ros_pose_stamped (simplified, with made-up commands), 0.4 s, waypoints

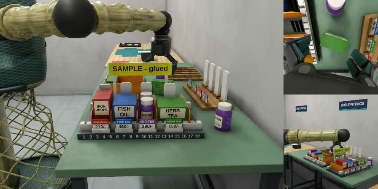R 688 -416 111, -1 0 -100, 78 -62 -1, 112. Base. Camera 223 -1395 384, 33 88 -33, 93 -36 -1
pose: {position: {x: 0.6883, y: -0.4161, z: 0.1105}, orientation: {x: -0.901, y: -0.433, z: 0.005, w: 0.005}}
gripper: {position: 0.1117}
base: {forward: 0.0000, left: 0.0000, turn_left: 0.000}

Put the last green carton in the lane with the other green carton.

pose: {position: {x: 0.6974, y: -0.4201, z: 0.0709}, orientation: {x: -0.904, y: -0.428, z: 0.000, w: 0.001}}
base: {forward: 0.0001, left: 0.0000, turn_left: 0.000}
